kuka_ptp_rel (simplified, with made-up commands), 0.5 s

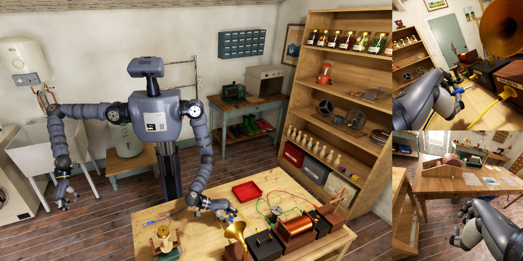R joints 3 97 -39 117 40 -18 83, 440 -401 1002, 10 35 -93, 97 -26 0, 14, tips 17 26 106, 18 67 108, 6 44 74, -10 40 66, -21 39 60. L joints 11 13 -20 88 -56 -102 107, 498 387 927, 26 55 -80, 12 -84 -53, 2, tips 18 -34 106, 19 -57 107, 7 -45 62, -10 -43 56, -22 -42 51. Torso joints 832. Base. Camera 1118 235 1798, -86 -1 -50, 2 100 -4

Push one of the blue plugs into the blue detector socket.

R: PTP_REL {A1 0.13, A2 0.15, A3 -0.21, A4 0.12, A5 -0.31, A6 0.08, A7 0.37}
R: GRIP(14.2)
L: PTP_REL {A1 10.17, A2 -1.01, A3 0.95, A4 -23.51, A5 -0.35, A6 0.61, A7 10.63}
L: GRIP(0.0)
